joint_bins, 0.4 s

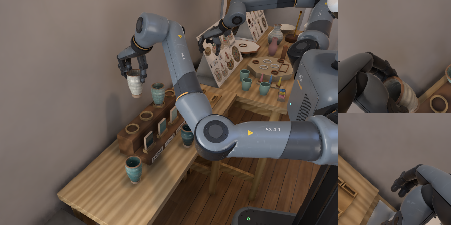R joints 60 135 -66 118 -87 48 -153, 435 -477 217, -1 -16 -99, 95 -31 4, 59, tips 17 9 124, 27 85 125, 6 85 125, -13 41 67. L joints 80 27 -43 82 57 -87 34, 665 -39 297, 0 -1 -100, -90 44 0, 46, tips 17 -14 124, 26 -76 125, 6 -77 125, -14 -42 57. Torso joints 596. Camera 386 708 723, 17 -78 -60, -98 -20 -2

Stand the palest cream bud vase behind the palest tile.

128 128 128 128 128 128 128 158 128 128 128 128 128 128 128 128 128 128 128 128 152 96 116 108 132 133 136 82 128 128 128 128 128 128 128 128 128 128 128 128 128
